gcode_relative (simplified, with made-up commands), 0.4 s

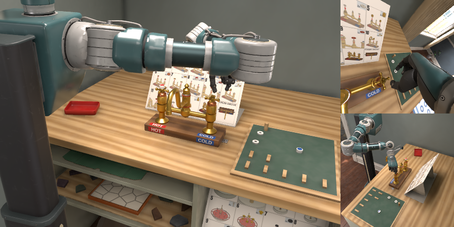R 464 -412 1074, 0 0 -100, 60 -80 0, 20, tips 15 22 124, 15 71 125, 6 43 74, -10 40 66, -22 39 59. Base. Camera -636 -498 1512, 87 22 -45, 25 -97 2

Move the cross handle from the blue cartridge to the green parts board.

G91 G1 X1.4 Y25.7 Z-28.0 A0.0 B0.0 C0.0 S20.3
